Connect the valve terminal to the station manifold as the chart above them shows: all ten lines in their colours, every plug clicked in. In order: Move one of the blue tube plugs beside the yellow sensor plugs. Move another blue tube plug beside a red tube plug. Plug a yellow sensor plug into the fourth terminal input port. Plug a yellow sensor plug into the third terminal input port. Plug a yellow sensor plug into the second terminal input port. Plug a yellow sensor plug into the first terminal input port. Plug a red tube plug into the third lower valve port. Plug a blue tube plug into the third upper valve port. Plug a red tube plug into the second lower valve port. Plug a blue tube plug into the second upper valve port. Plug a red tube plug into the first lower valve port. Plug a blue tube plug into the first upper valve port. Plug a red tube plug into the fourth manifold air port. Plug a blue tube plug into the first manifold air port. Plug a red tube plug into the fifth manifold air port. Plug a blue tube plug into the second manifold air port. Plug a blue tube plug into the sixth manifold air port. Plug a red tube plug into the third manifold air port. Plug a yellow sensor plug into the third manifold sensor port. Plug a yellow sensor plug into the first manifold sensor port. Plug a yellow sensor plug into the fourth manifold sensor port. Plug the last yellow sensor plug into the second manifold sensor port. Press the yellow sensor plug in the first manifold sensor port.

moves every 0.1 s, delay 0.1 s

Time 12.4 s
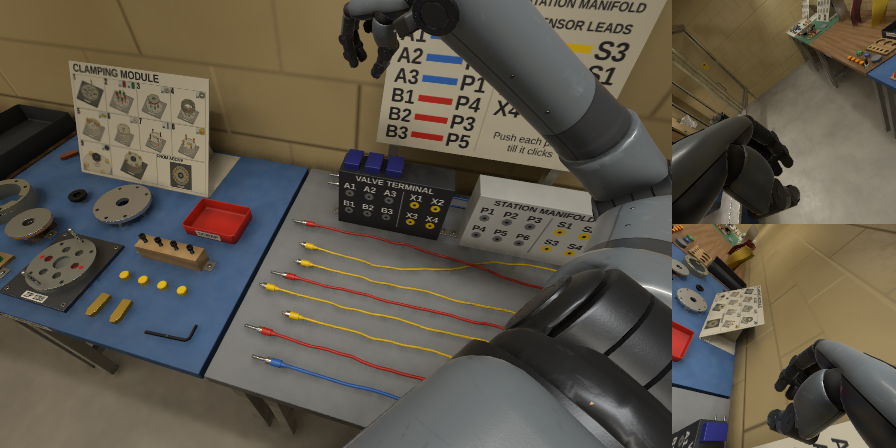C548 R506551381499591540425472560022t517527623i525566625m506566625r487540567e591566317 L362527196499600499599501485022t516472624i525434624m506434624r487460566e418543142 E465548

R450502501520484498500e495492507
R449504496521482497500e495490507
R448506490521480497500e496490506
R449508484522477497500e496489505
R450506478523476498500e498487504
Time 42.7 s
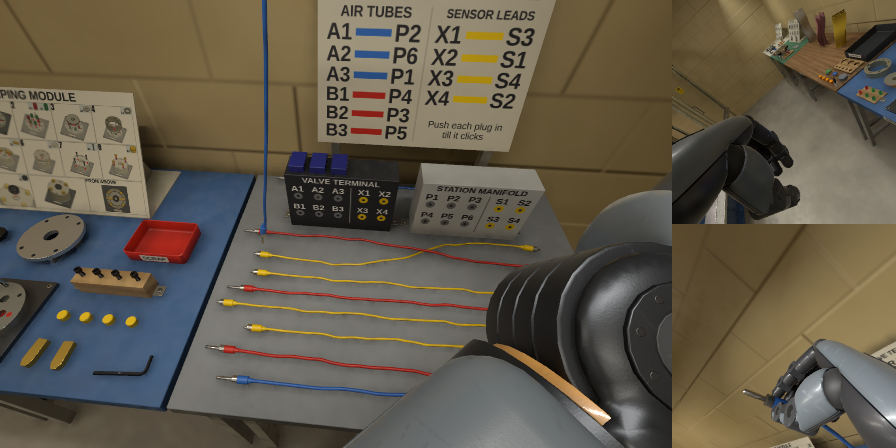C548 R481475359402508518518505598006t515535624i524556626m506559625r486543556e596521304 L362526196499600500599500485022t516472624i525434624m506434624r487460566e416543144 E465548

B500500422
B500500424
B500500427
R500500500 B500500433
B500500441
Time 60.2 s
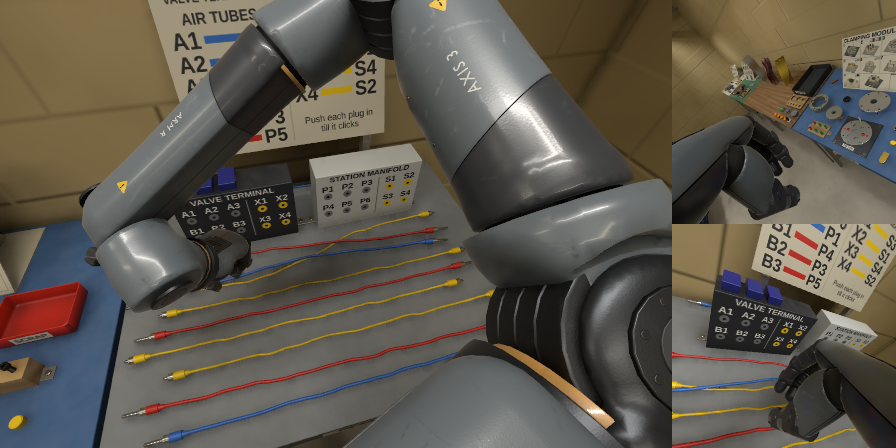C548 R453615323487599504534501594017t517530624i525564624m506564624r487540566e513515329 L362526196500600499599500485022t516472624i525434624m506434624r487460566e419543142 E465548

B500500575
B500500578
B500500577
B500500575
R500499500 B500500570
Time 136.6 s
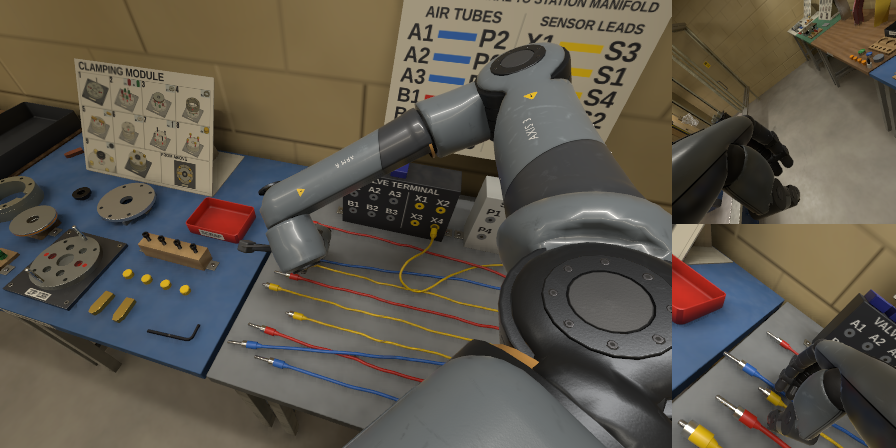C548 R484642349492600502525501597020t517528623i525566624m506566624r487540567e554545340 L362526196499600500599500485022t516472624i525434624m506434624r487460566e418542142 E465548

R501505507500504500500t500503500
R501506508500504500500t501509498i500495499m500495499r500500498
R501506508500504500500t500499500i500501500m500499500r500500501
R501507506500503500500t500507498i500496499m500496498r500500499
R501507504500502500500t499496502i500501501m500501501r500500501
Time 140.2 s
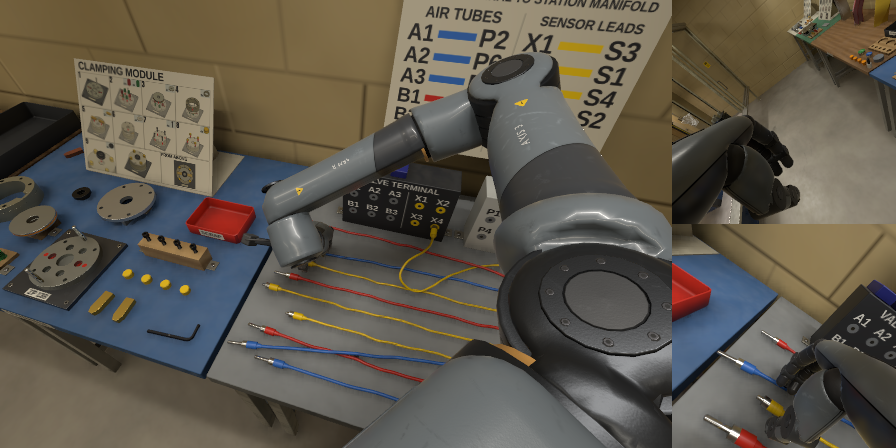C548 R484645354492600502532500595037t516520624i526574625m506574625r487540567e553547340 L362526196499600499599500485022t516472624i525434624m506434624r487460566e418542142 E465548

hold
hold
hold
hold
R500499499t500505500i500495500m500494500
R500497497
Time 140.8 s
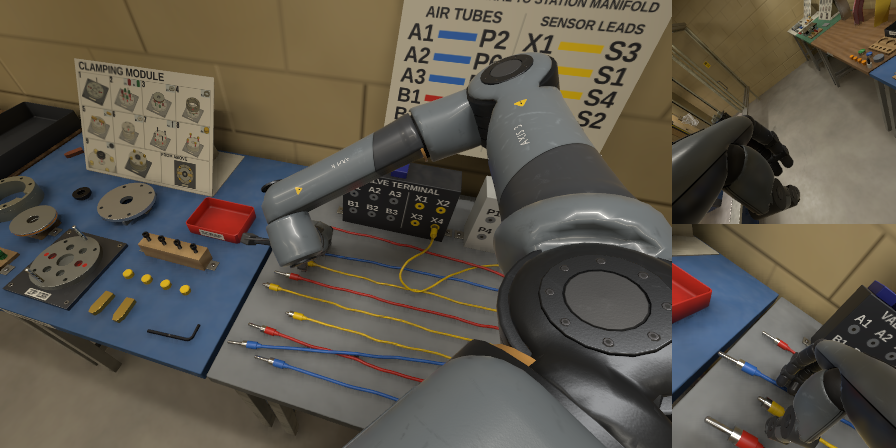C548 R484645355492600503532500595037t516520624i526574625m506574625r487540567e552547340 L362526196499600500599500485022t516472624i525434624m506434624r487460566e418542142 E465548

R500495495t500505500i500495500m500494500
R500494493t500501500i500499500m500499500
R500493491t501507499i500496500m500497499r500500499
R500493492t500502500i500497500m500498500r500499500
R500495494t501506498i500497499m500496499r500500499
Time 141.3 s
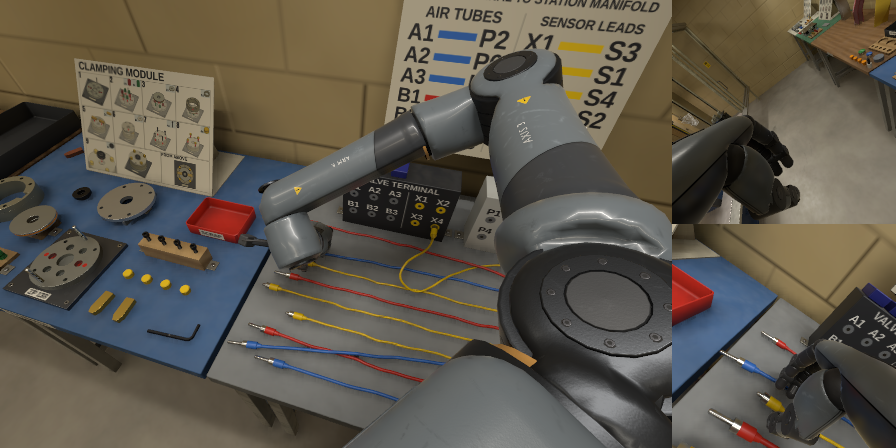C548 R484642351492600503532500595024t517527624i525568625m506567624r487540566e553546340 L362526196499600500599500485022t516472624i525434624m506434624r487460566e418542142 E465548

R500497496t501512497i499493498m500493498r500500497
Rt500499500i500499500m500501500r500501500
Ri500501501m500502501r500500501
hold
hold
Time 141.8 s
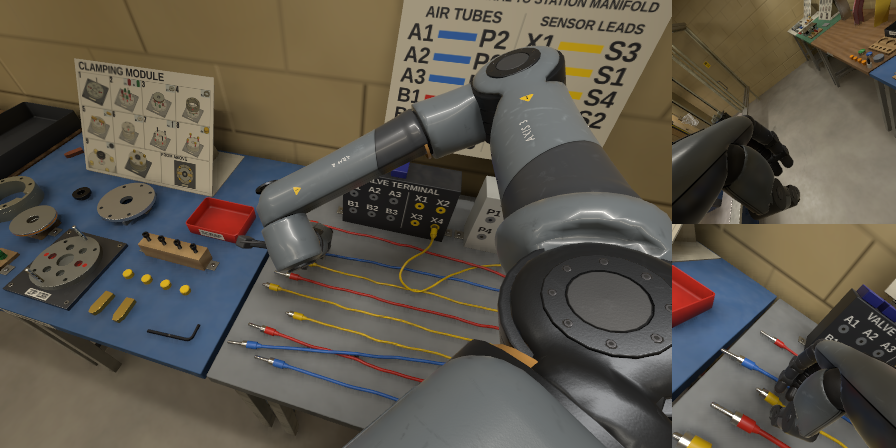C548 R484641350492600503532500595017t517531623i525564624m506565624r487540566e553546340 L362526196499600500599500485022t516472624i525434624m506434624r487460566e418542142 E465548

hold
hold
R500500499
hold
R501500499
hold
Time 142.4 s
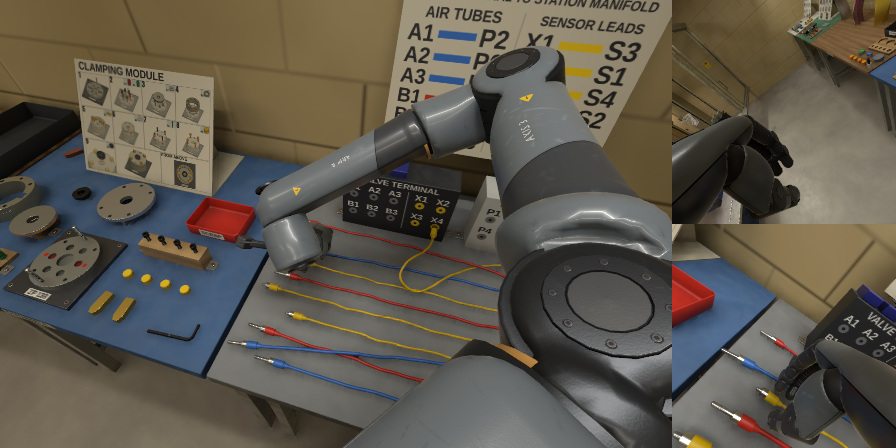C548 R484641349492600503532500595021t517528623i525566625m506566625r487540566e553546340 L362526196499600500599500485022t516472624i525434624m506434624r487460566e418542142 E465548

hold
R500501502500501500500
R500503505
R500506508500502500500
R500508511500503500500
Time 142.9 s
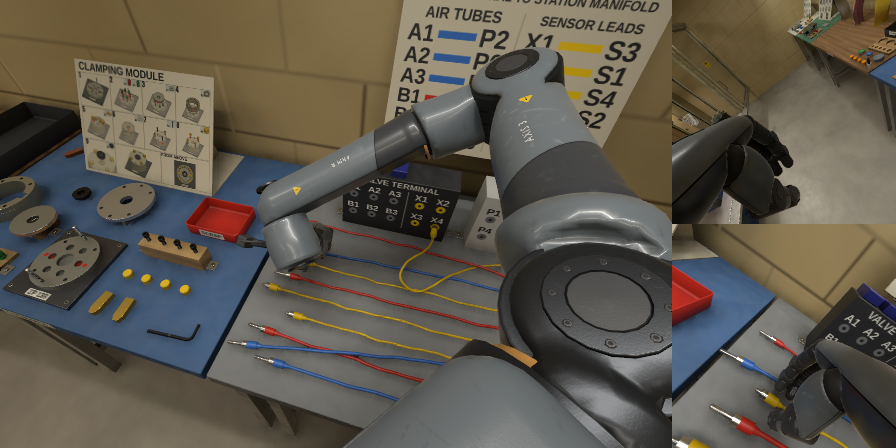C548 R484643351492600503534500594021t517528623i525566625m506566625r487540566e553546340 L362526196499600500599500485022t516472624i525434624m506434624r487460566e418542142 E465548

R500510509
R500511505500501500500
R501511502
R501510501
R500508500
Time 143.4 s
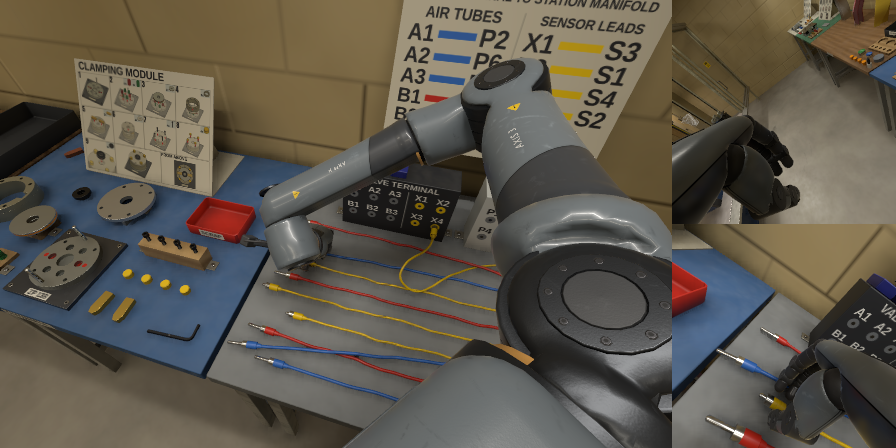C548 R484648354492600503536500593021t517528623i525566625m506566625r487540566e551550340 L362526196499600500599500485022t516472624i525434624m506434624r487460566e418542142 E465548

R500505500
R500504499
Rm500501501
Rm500502501
hold
Rt500502501i500497500m500499501
R500505499t500504501i499494500m500496501
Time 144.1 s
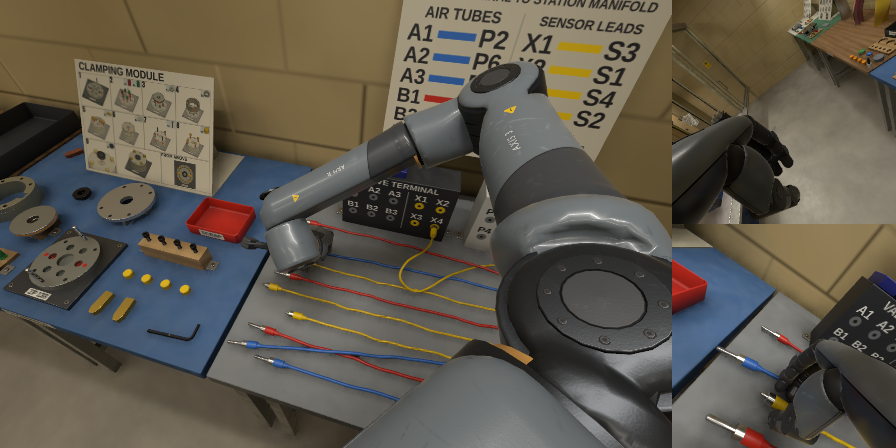C548 R484649354492600503536500593021t517528623i525566625m506565624r487540566e551550341 L362526196499600500599501485022t516472624i525434624m506434624r487460566e418542142 E465548

Rt500504500
R500506499t500506500i499494500m500495500
Rt500507499i499494500m500495500
Ri499494499m500495500
R501506500t501502499i500499499m500495500
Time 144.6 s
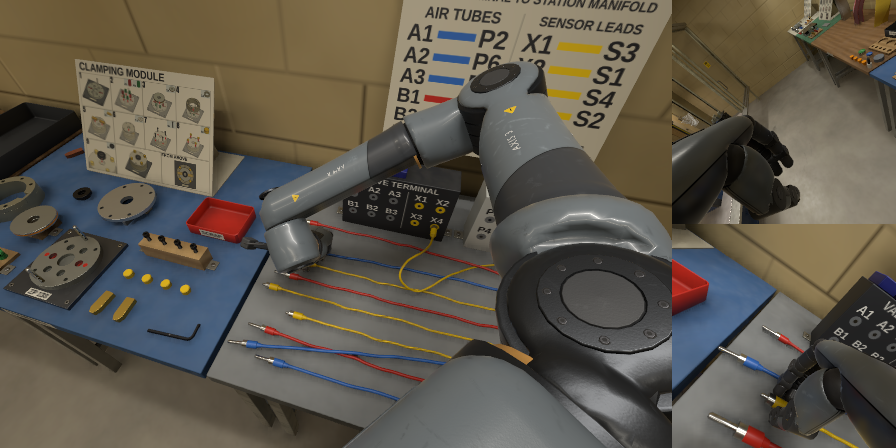C548 R484648354492600503536500593011t516531624i524558625m506560624r487540566e551550341 L362526196499600500599501485022t516472624i525434624m506434624r487460566e418542142 E465548

Rt501509497i500496498m500498499
Rt503522493i499490497m500494497r500500498
Rt504533487i499484494m500489494r500500497
Rt505534485i499483493m500487493
Ri499482492r500500497
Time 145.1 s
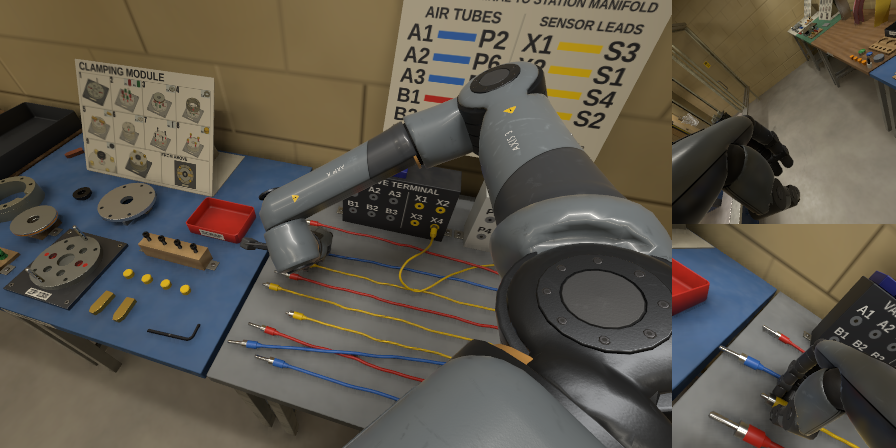C548 R484649354492600503536500593007t516533623i524557625m506558624r487540565e550550341 L362526196499600500599501485022t516472624i525434624m506434624r487460566e418542142 E465548

Rt505532486r500500497
hold
Rr500500497
R501501501
R501497501 L500500502
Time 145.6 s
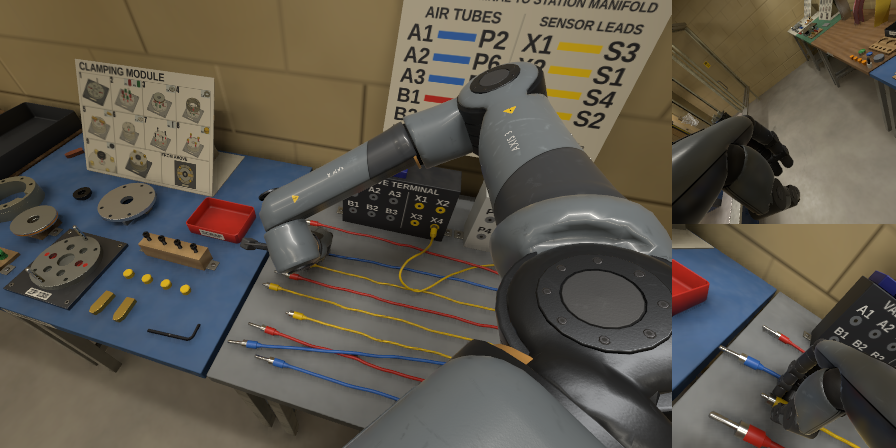C548 R484648354492600503536500593006t516534623i524556625m506558624r487540560e551550341 L362526196499600500599500485022t516472624i525434624m506434624r487460566e418542142 E465548

R501490501r500501498
R500483501t504525490i499486494m500490495r500501498
R500484500t504523492i499487495m500491496r500501498
R500488500r500501498
R500494500r500501499
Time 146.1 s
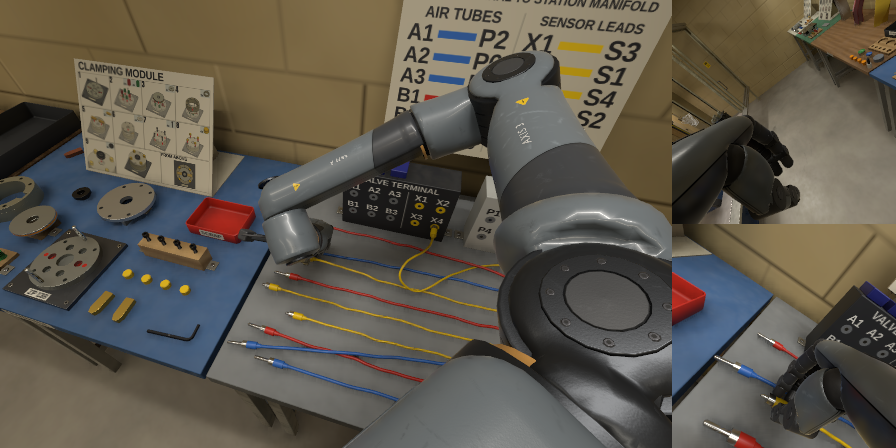C548 R484642354492600503536500593007t516534624i524557625m506558624r487542557e553546340 L362526196499600500599500485022t516472624i525434624m506434624r487460566e418542142 E465548

hold
hold
hold
R501495499499503501500
R502489498499506501500
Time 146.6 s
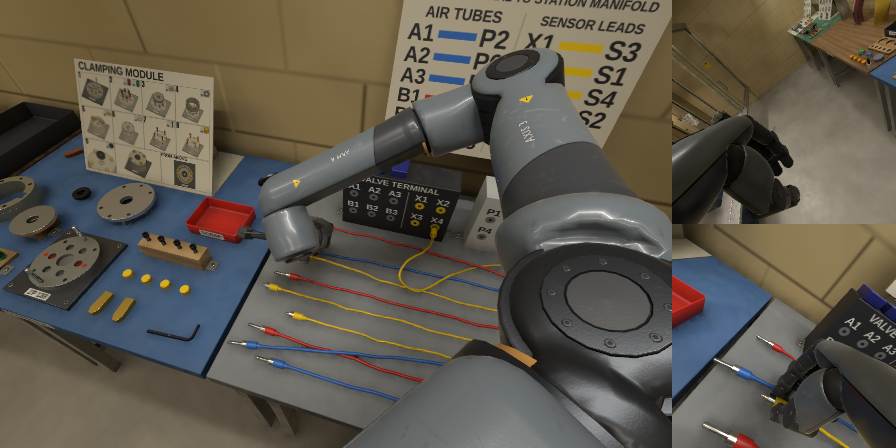C548 R484641354492600502537501593007t516534624i524557625m506558624r487542557e553546340 L362526196499600499599500485022t516472624i525434624m506434624r487460566e418542142 E465548

R504483496499510501500
R506478494499514502500e502488499
R510476492498517502500t504524490i499486494m500490495r500501500e505488498
R514477489498518502500t504527488i499484493m500488494
R518480486498518502500t505530487i499483493m500487494
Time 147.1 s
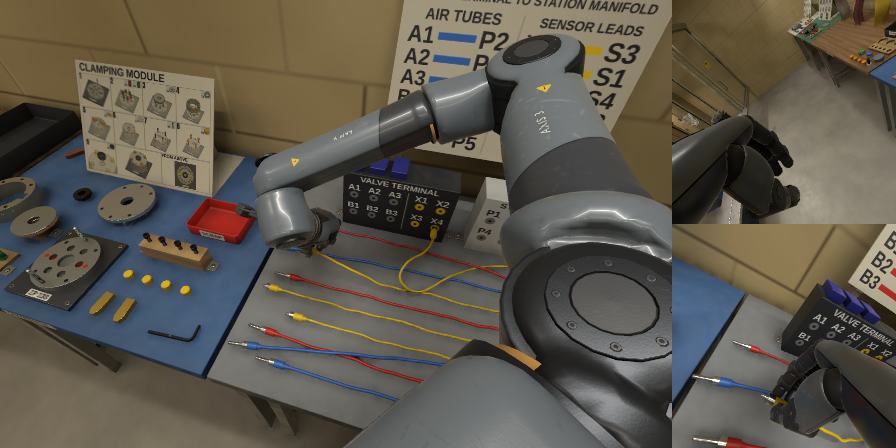C548 R489630350489599503560505580007t516534624i524557625m506558624r486543557e557541339 L362526196499600500599500485022t516472624i525434624m506434624r487460566e419542142 E465548

R521482485498518502500t505532486i499482492m500486493
R524487486498518501500t505531486
R525490486499518501500
R526493487499518501500
R528496488498518502500
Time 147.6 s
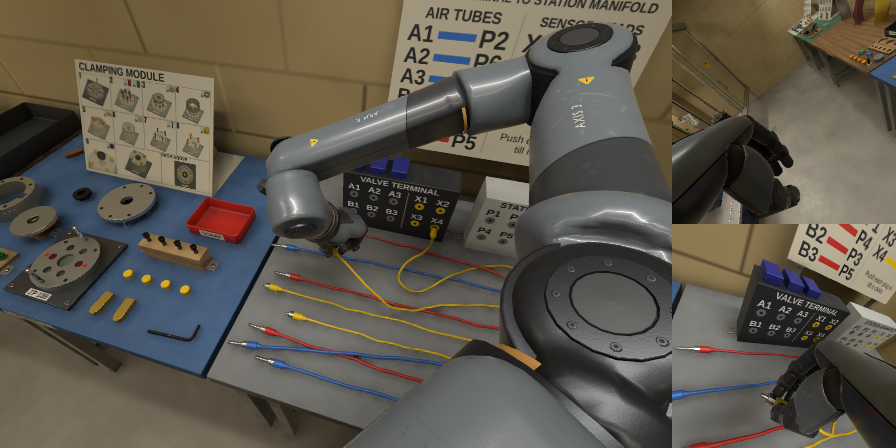C548 R501623343487599505583508555006t516534623i524557625m506558624r486543557e565538335 L362526196499600500599500485022t516472624i525434624m506434624r487460566e418542142 E465548

R529499490498518502500
R530501492498518501500t504525490i499485494m500489495
R530503495498517501500t504522492i499486495m500491496
R530506498498517501500
R530509501499518502500
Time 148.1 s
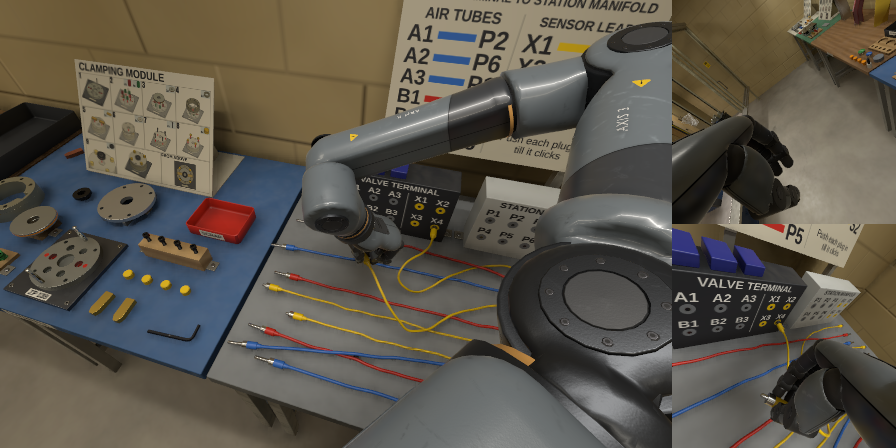C548 R517624339486599506596512525007t516534624i524557625m506559624r486543557e577536329 L362526196499600500599500485022t516472624i525434624m506434624r487460566e418542142 E465548

R529511503499518502500
R527513506498518501500
R525515509498518501500
R523517512499518502500
R521518513499517502500t504526489i499485493m500489494
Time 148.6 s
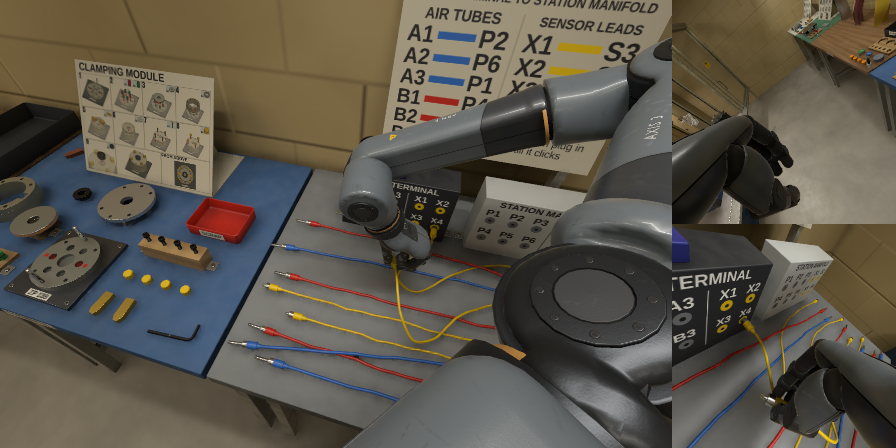C548 R531632343485598509598516491007t516534624i524557625m506559624r486543557e584536323 L362526196499600500599500485022t516472624i525434624m506434624r487460566e418542142 E465548

R519518514499517501500t505529488i499483493m500488494
R516516513499515501500t505532486i499482492m500486493
R511512510499511501500t505533485
R507508507499507501500i498481492m500485493
R503504504500504501500t505530487i499483493m500487494
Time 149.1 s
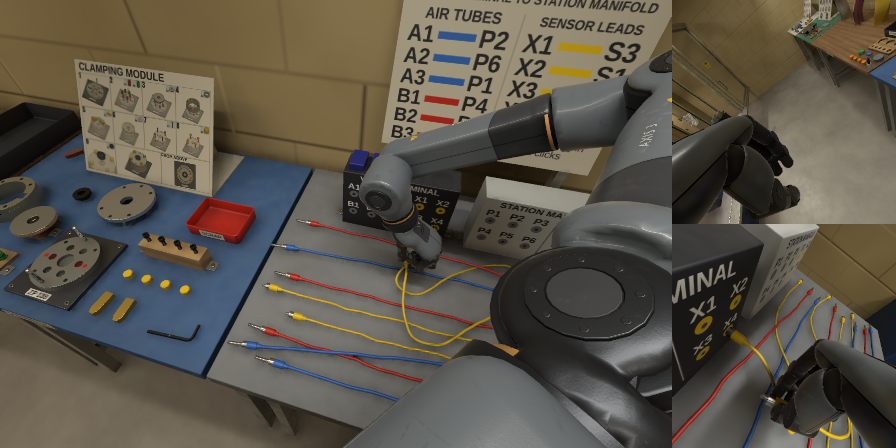C548 R538639348485598510593517468006t516534624i524556625m506558624r486543557e585538323 L362526196499600500599500485022t516472624i525434624m506434624r487460566e418542141 E465548

Rt504524491i499486495m500489496
Rm500489495
Rt504525491
Ri499485494
hold
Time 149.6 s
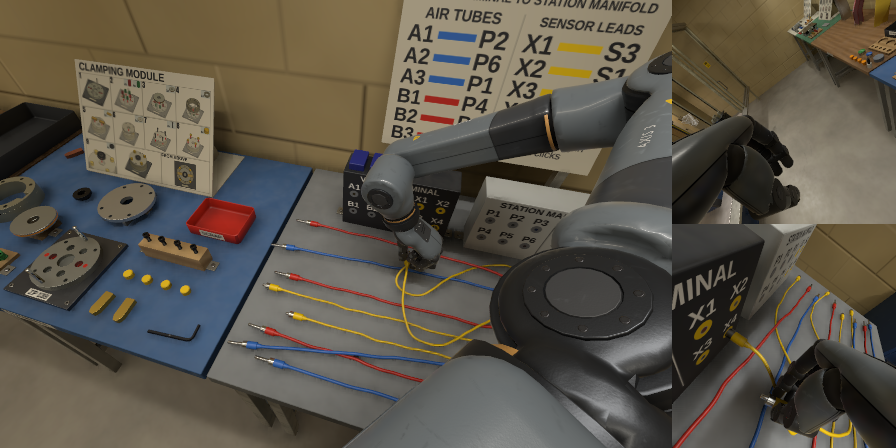C548 R538639349485598511592518466007t516534624i524556625m506558625r486543557e585538323 L362526196499600500599500485022t516472624i525434624m506434624r487460566e418542142 E465548

hold
hold
R502500504
R503499509500501500500
R505499516500502500500
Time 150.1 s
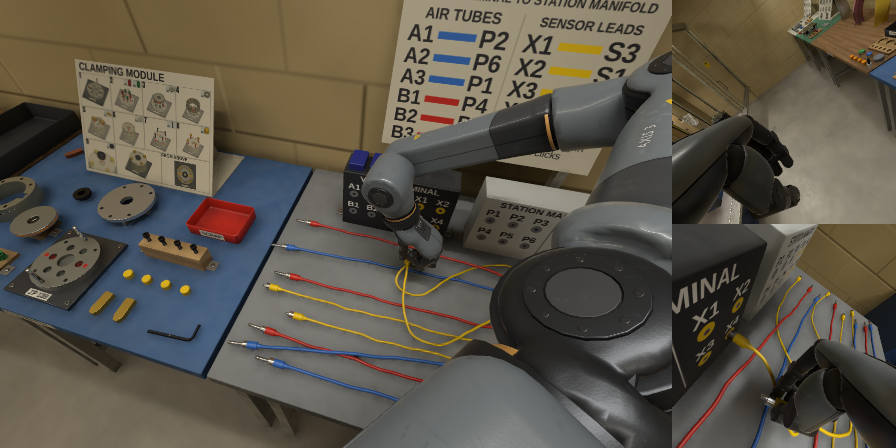C548 R539639351485598511592518465007t516534624i524556625m506558625r486543557e585538323 L362526196499600500599500485022t516472624i525434624m506434624r487460566e418542142 E465548

R507499522501502500500
R509499526501502500500
R509498528501502500500
R507498525501502500500t504527489i499484494m500488494
R506499520500502500500t505530487i499483493m500486493
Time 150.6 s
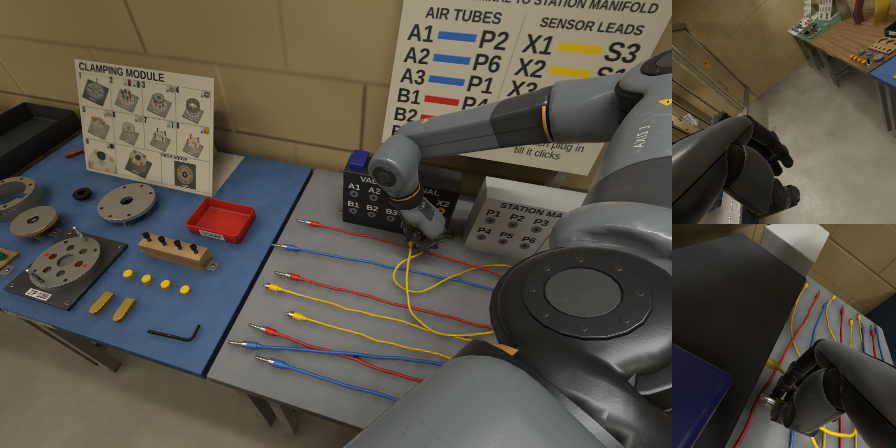C548 R543639364485598512591518462006t516534624i524556625m506558625r486543557e584539324 L362526196499600500599501485022t516472624i525434624m506434624r487460566e418542142 E465548

R505499514t504529488
R503499509t504526490i499485494m500488495
R501500506
hold
R501500502
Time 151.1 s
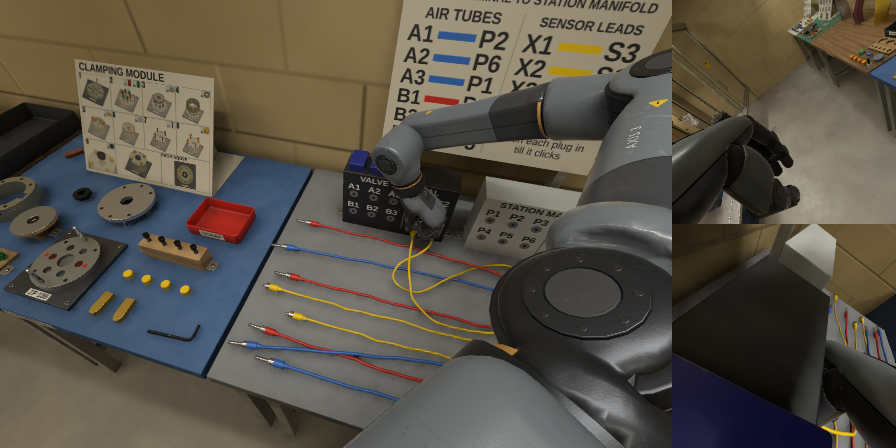C548 R544639369486598512590518461006t515534624i524556626m506559625r486543557e583540326 L362526196499600500599500485022t516472624i525434624m506434624r487460566e418542142 E465548

Rt505528488i499484493m500486493
Rt506531486i499482492m500485492
Rt506534484i498481491m500483491
Rt504527490i499485494m500487494
R501500504t501509497i500495498m500496498
R501500505t500499500i500501500m500501500
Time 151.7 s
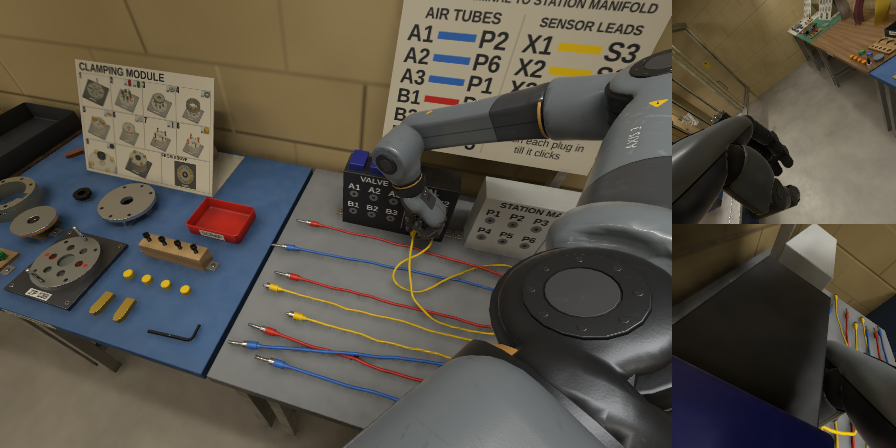C548 R545639369486598512590518461006t515534624i524556625m506558625r486543557e583540326 L362526196499600500599500485022t516472624i525434624m506434624r487460566e418542142 E465548

R501500505t501499500i500502500m500501500
R500500504501500499500t501498500i500502500m500501500
R499502499504498498500t501498500i500502500m500502500
R498504495507496498500t501495500i501507500m500506500r500499502
R497504493508496498500t501494499i501508499m500507499r500499505
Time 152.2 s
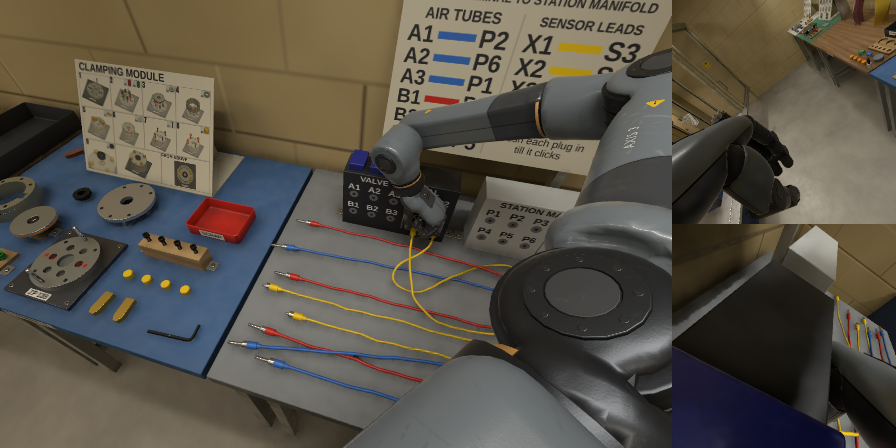C548 R545639370487598516591518464013t515531624i525559626m506561625r486543557e583540325 L362526196499600499599500485022t516472624i525434624m506434624r487460566e418542141 E465548

R497503493508496498500t501497499i501506499m500504499r500499505e498495500
R498502495505497498500t501500500r500499505e499498500
Ri500500501r500499505
Ri500499500r500499504
Rt501501500i500499500m500500501r500499503
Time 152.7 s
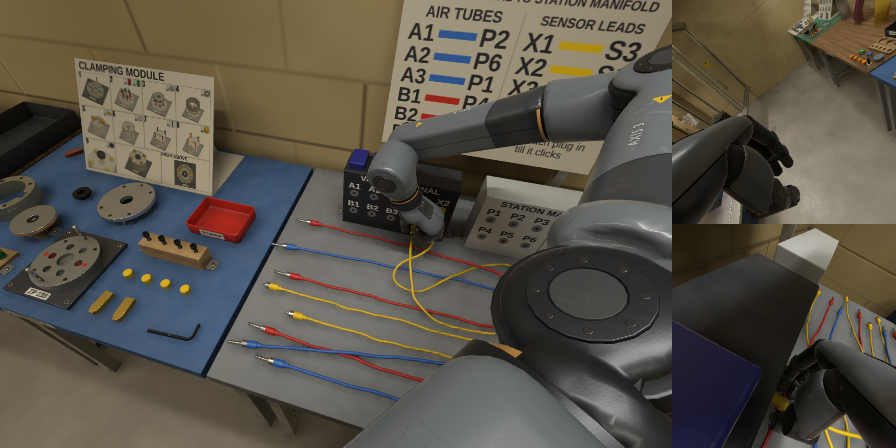C548 R544640368489596524594518470021t516527624i525566625m506566624r487541564e583539325 L362526196500600500599500485022t516472624i525434624m506434624r487460566e418542142 E465548

Rt501504500i500495500m500498501
Rt500506500i499495500m500496500
Ri499494500m500494500
Rt500505500i499493500m500494500
Rt500501500i500497500m500495500
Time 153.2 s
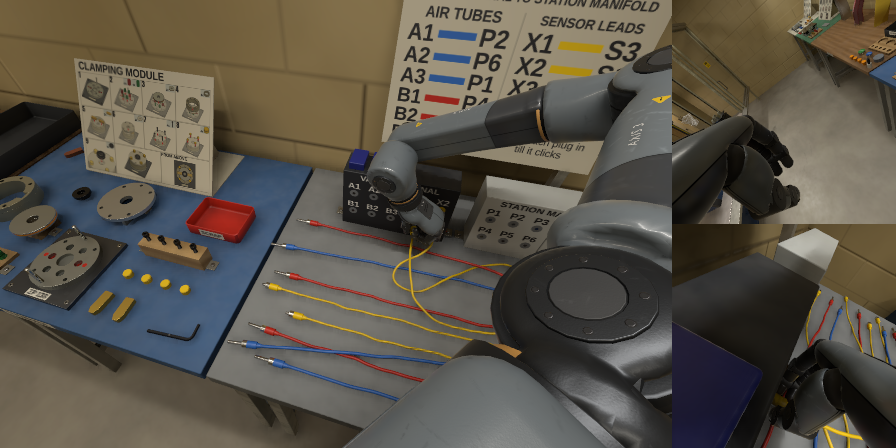C548 R544640368489596524594518470011t516532624i525560625m506561625r487540566e583539325 L362526196499600500599500485022t516472624i525434624m506434624r487460566e418542142 E465548

Ri500499499m500494500
Rm500494500
Rt501504499i500496499m500499499
Rt501513496i499492498m500497497r500500499
Rt502521493i499488497m500494496r500500497
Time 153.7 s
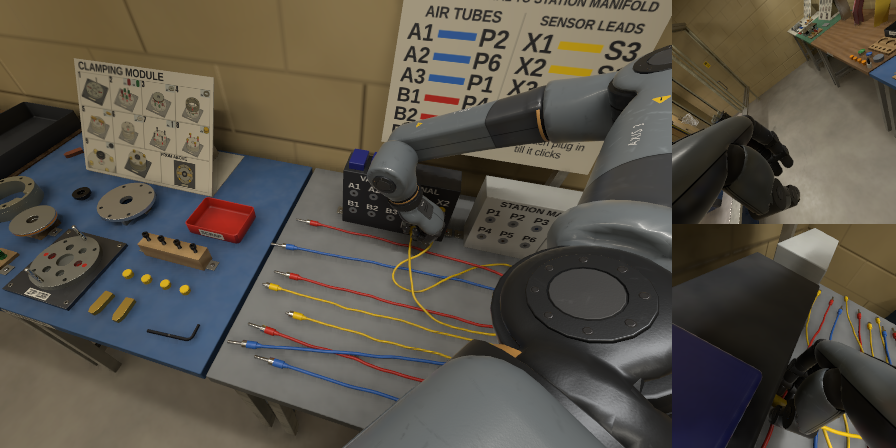C548 R544640368489596524594518470009t517531624i525559625m506556626r487540566e583539325 L362526196499600500599500485022t516472624i525434624m506434624r487460566e418542142 E465548

Rt503525491i499486495m500490495
Rr500500497
Rr500500497
R500501500
R500500500499500500500i499486495r500500497
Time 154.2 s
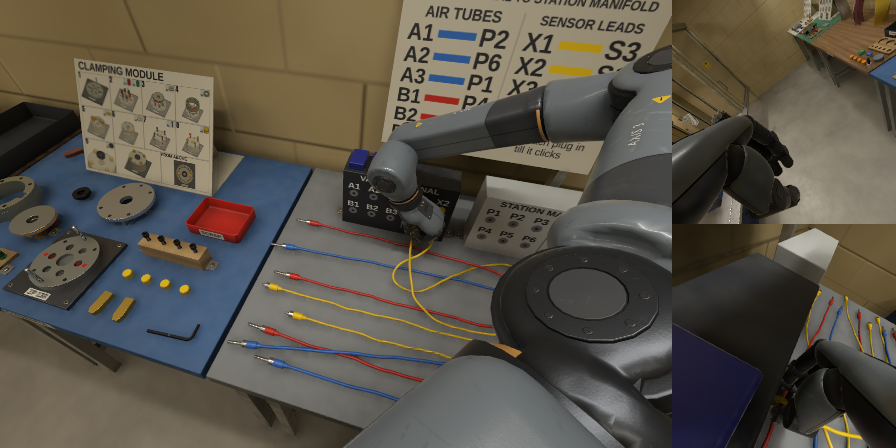C548 R544640368489596524594518470006t516534624i524558625m506556624r487540562e583539325 L362526196499600500599500485022t516472624i525434624m506434624r487460566e418542142 E465548

R500499502495502501500
R499498503491504503500r500501497
R500499505493503502500
R501500506
R502500508m500490495r500501498
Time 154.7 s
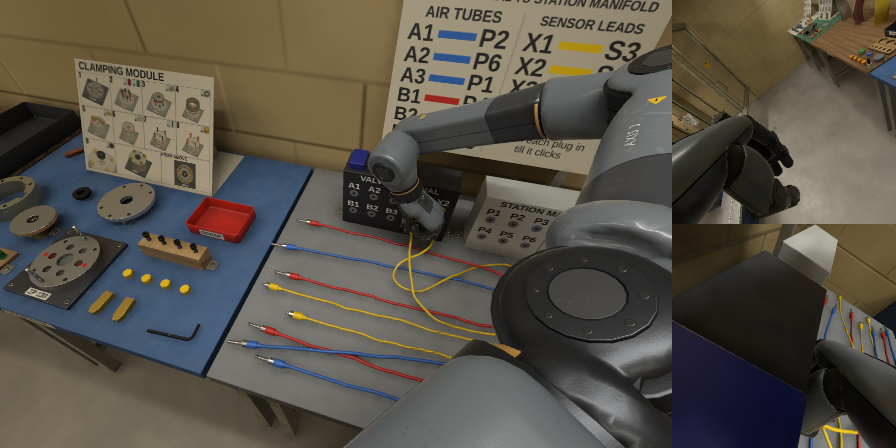C548 R544639369487598515592517465006t516534624i524558625m506556624r487541558e582540326 L362526196499600500599501485022t516472624i525434624m506434624r487460566e418542142 E465548

R501500509
R501500510
R500500511
R500501509
R500502507
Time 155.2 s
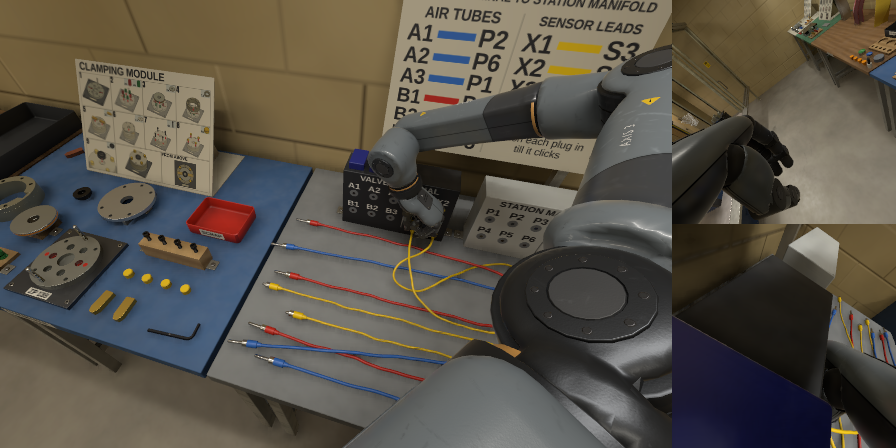C548 R544639371487598514592517464006t515535623i525559626m506557624r487542556e581540327 L362526196499600500599501485022t516472624i525434624m506434624r487460566e418542142 E465548

R502502507
R503501507
R502500507
R501500507
R500500505
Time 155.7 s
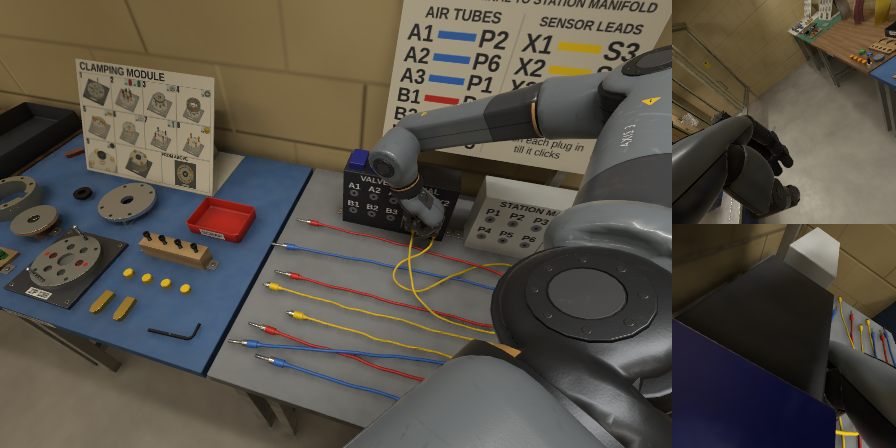C548 R544639371487598514592517464006t515535623i524558626m506557625r487542556e582540327 L362526196499600500599500485022t516472624i525434624m506434624r487460566e418542142 E465548

R500501502
R499501500
R499501498
R499501498
hold
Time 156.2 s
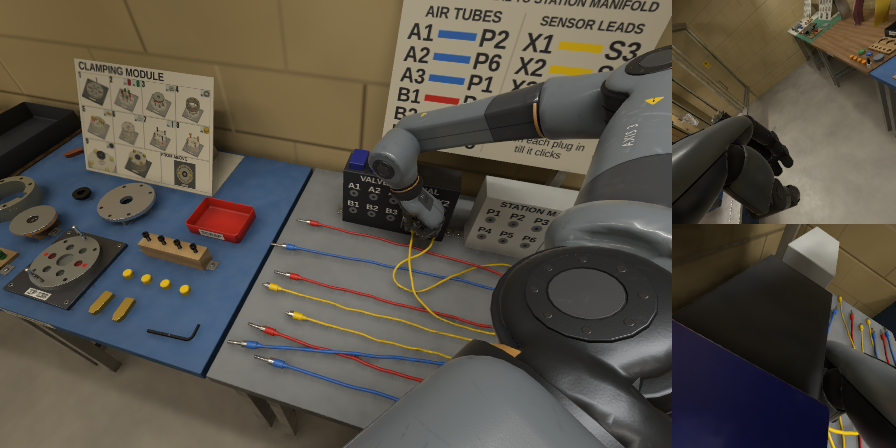C548 R544639369487598515592518465006t516534624i524558626m506557625r487542556e582540326 L362526196499600499599501485022t516472624i525434624m506434624r487460566e418542142 E465548

hold
Rt503521492i499487495m500491495r500501501
Rt502510497i500495498m500498498r500499504
Rt501498499i501505499m500506499r500498508
Rt501493500i501509500m500509500r500499507
Rt501492500i501508499m500509500r500500506
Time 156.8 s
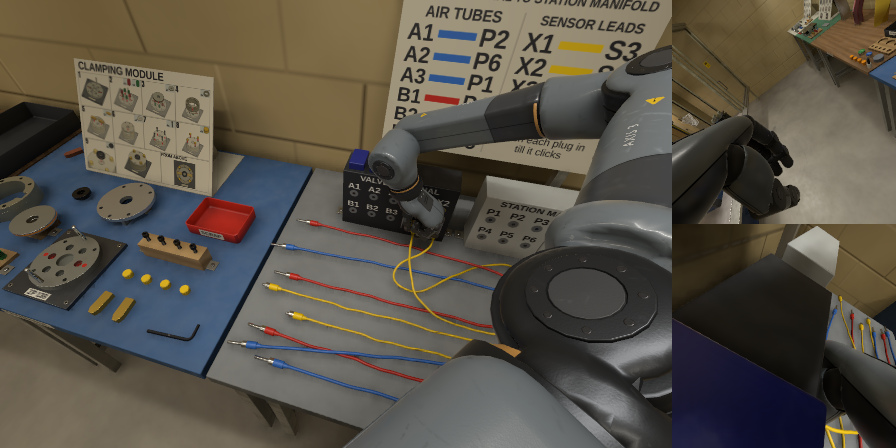C548 R544639369487598515592518465013t517532623i525562625m506561624r487540563e582540326 L362526196499600499599500485022t516472624i525434624m506434624r487460566e418542142 E465548

R501500499m500505501r500500504
Rt500498500i500501499
Ri500499500
R500499499
R500497498
R499492495500499500500
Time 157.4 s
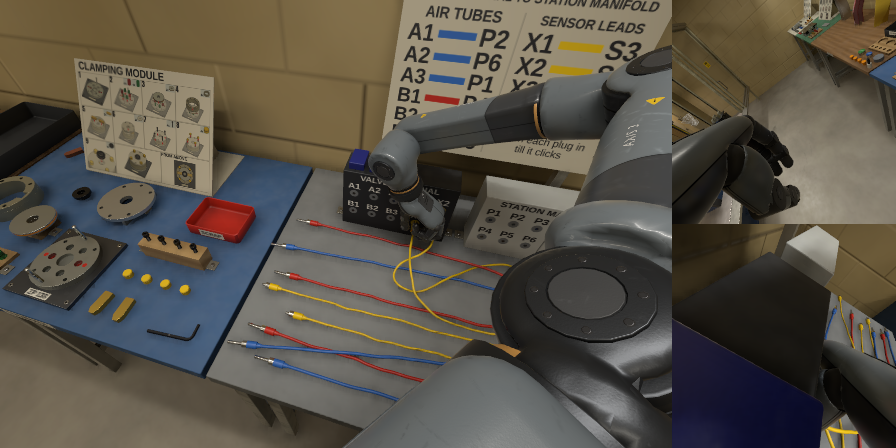C548 R544639369487598515592517465022t517527623i525566624m506566625r487540567e583539325 L362526196499600499599500485022t516472624i525434624m506434624r487460566e418542142 E465548

R498487490500498500500
R496484485500495500500
R492484481500491499500
R486487478501487498500
R482491477501484498500
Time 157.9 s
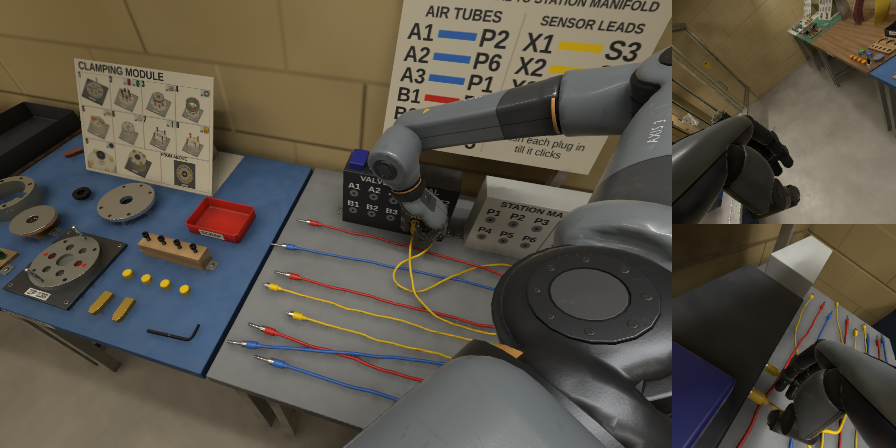C548 R541632361486598514595517475022t517527623i525566624m506566625r487540567e586535322 L362526196499600499599501485022t516472624i525434624m506434624r487460566e418542142 E465548

R479494477500482498500
R477496478500481498500
R475497479501481498500
R475498480501482498500e487500510
R475499480501482498500e486501511
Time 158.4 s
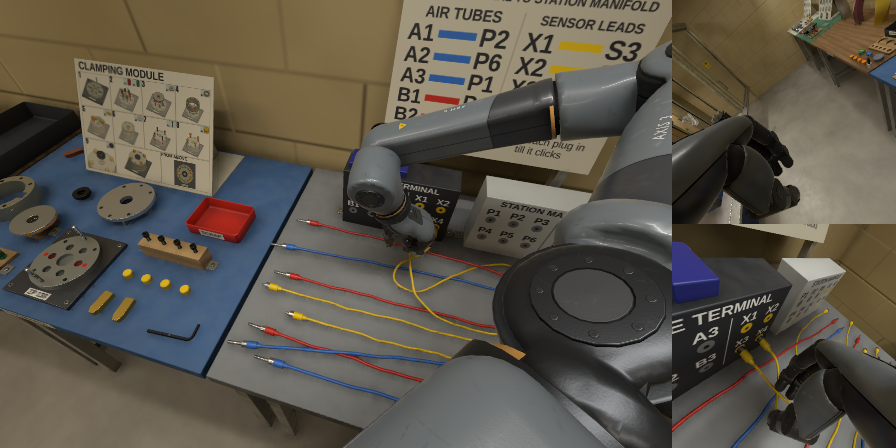C548 R529629349485598511599514509022t517527623i525566624m506566625r487540567e583535324 L362526196499600499599501485022t516472624i525434624m506434624r487460566e418542142 E465548

R474499481501482498500
R473500480500482498500
R473500481500481498500
R473501482501481498500
R473502482501482498500
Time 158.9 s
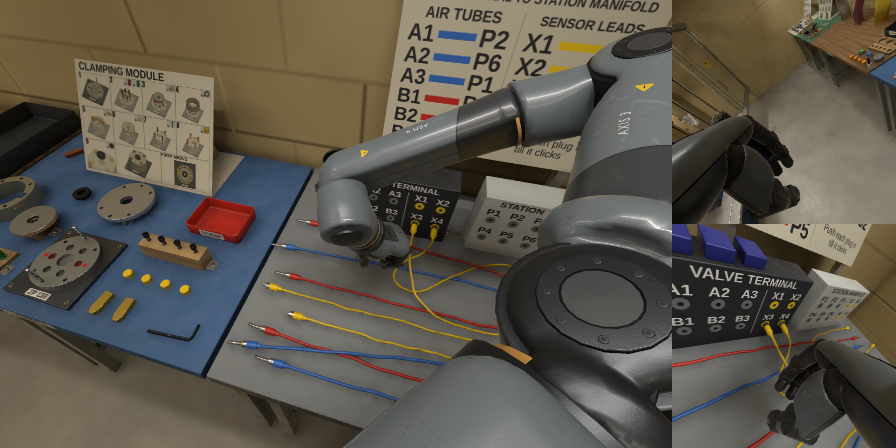C548 R515629339486599508590510542022t517527623i525566624m506566625r487540567e574539331 L362526196499600499599501485022t516472624i525434624m506434624r487460566e418542142 E465548

R472503482501482498500
R473503482501482498500
R473504482501482498500e471507512
R473504482501481498500e470505511
R472505483501481498500
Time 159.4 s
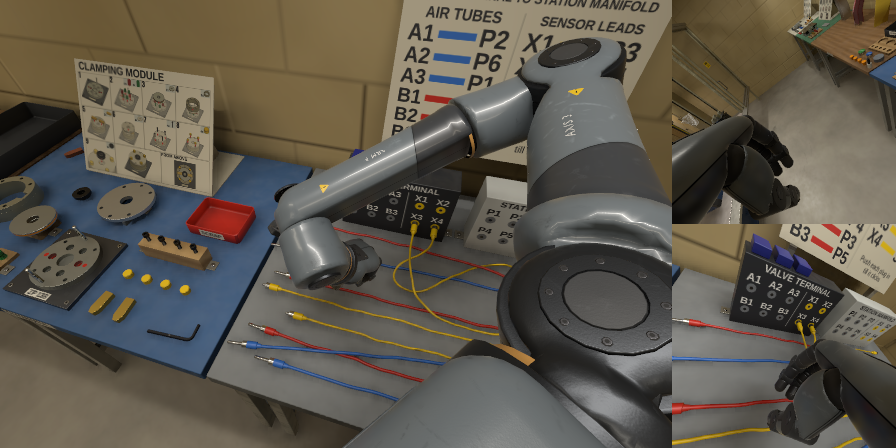C548 R502630330487599505574506567022t517527623i525566624m506566625r487540567e562542337 L362526196499600499599501485022t516472624i525434624m506434624r487460566e418542142 E465548

R473507483501482498500
R473508484501482498500
R473510485500481498500
R475513486500482498500
R479515487501483499500
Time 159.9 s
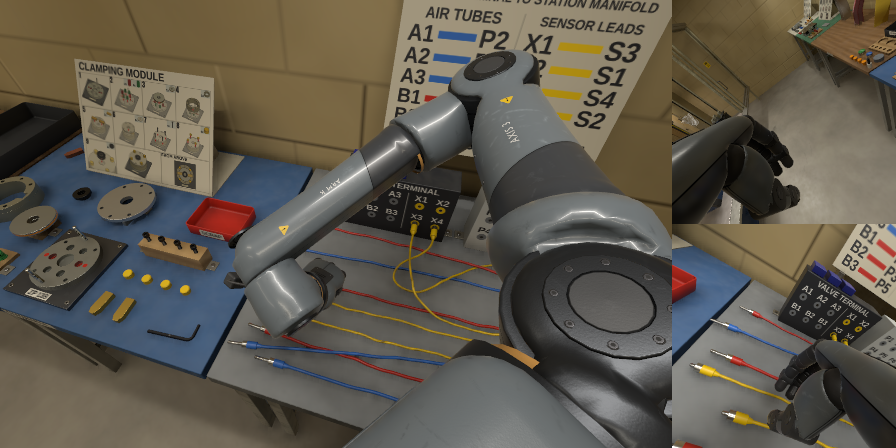C548 R486635321490600502543502590022t517527623i525566624m506566625r487540567e542549341 L362526196499600499599501485022t516472624i525434624m506434624r487460566e418542142 E465548

R485515490501486499500
R491512494500490499500
R496508497500494500500
hold
hold
